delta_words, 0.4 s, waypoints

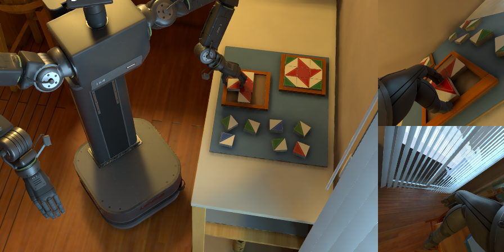R -389 1291 556, 0 100 0, 58 0 -82, 81, tips 13 -10 103, 18 89 104, 3 90 105, -11 90 102, -24 88 86. L 165 1636 1195, 15 99 0, -98 15 14, 47, tips 12 -9 104, 20 -69 105, 5 -69 106, -9 -36 47, -18 -35 43. Base. Camera 1677, -1 85 52, 100 1 0

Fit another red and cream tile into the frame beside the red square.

R right 0 tipaway 0 L right 3 up 15 near 4 tipaway 0 open 9t500506500i500493500m500493500r500500501l500500500 B500500500
